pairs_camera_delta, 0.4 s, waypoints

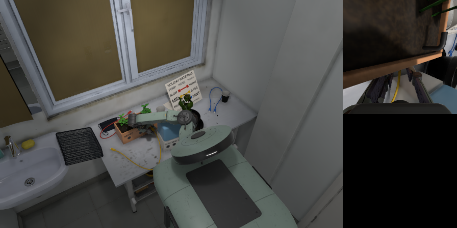R -136 112 1823, 43 29 85, 68 -72 -10, 29. Base. Camera 1404, 0 -72 -70

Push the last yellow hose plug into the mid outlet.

position x=-30 y=+1 z=-59 rotation rx=-0.7 ry=-2.5 rz=-0.5 | base forward=+0 left=+0 turn_left=+0.0
